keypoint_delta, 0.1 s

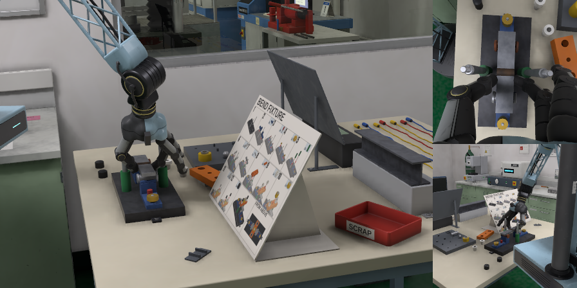R -213 544 1735, -10 91 41, 97 0 24, 28, tips 0 -26 175, 30 101 174, 0 26 178, -30 96 176. Base. Camera 642, -1 27 96, 100 4 0

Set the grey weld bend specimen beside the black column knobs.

R500492500514500503486500496t500534484i500498501m500448469r500498501 B500500500
